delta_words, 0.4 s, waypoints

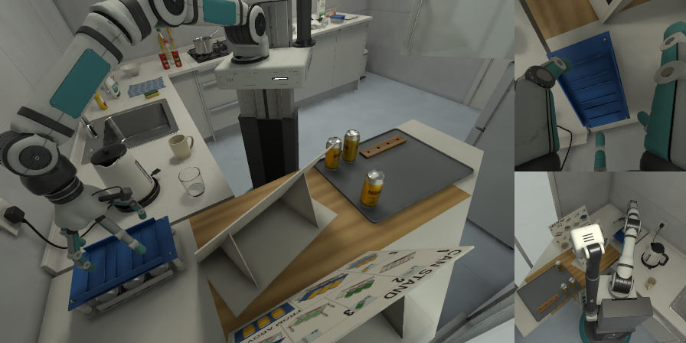R -410 438 306, 2 100 -1, -72 1 -70, 136, tips 0 -76 146, 113 -37 129, 44 61 147, -45 62 146, -113 -37 129. Camera 637, -9 67 74, 99 13 0

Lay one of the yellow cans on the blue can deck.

R right 77 up 66 away 17 tipaway 1 ccw 1 tipright 5 close 16t500506500i500500500m496495500r505493500l500500500
